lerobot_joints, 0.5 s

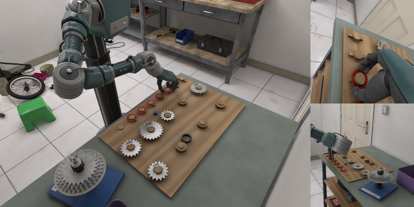R joints 62 52 -90 126 45 -49 29, 410 -29 24, 1 0 -100, 59 80 0, 37, tips 15 22 124, 24 74 125, 7 73 125, -10 40 61, -21 39 55. Torso joints 713. Base. Camera 815 -719 653, -42 61 -67, 84 55 -4
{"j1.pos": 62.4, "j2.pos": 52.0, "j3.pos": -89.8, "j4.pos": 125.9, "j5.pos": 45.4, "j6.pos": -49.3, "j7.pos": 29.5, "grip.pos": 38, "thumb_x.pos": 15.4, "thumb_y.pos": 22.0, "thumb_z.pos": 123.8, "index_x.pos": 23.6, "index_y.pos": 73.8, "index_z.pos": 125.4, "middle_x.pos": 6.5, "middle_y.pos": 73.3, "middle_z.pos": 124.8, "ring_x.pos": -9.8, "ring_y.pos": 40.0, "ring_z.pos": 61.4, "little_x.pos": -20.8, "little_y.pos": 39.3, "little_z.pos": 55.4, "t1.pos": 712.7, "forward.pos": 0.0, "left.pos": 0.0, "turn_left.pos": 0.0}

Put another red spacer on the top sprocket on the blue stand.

{"j1.pos": 64.7, "j2.pos": 54.3, "j3.pos": -88.6, "j4.pos": 128.2, "j5.pos": 49.1, "j6.pos": -50.6, "j7.pos": 28.6, "grip.pos": 23, "thumb_x.pos": 16.4, "thumb_y.pos": 35.0, "thumb_z.pos": 121.8, "index_x.pos": 23.4, "index_y.pos": 66.2, "index_z.pos": 124.4, "middle_x.pos": 6.4, "middle_y.pos": 68.0, "middle_z.pos": 123.5, "ring_x.pos": -9.9, "ring_y.pos": 40.0, "ring_z.pos": 58.4, "little_x.pos": -21.1, "little_y.pos": 40.3, "little_z.pos": 52.1, "t1.pos": 712.7, "forward.pos": -0.1, "left.pos": 0.0, "turn_left.pos": 0.0}
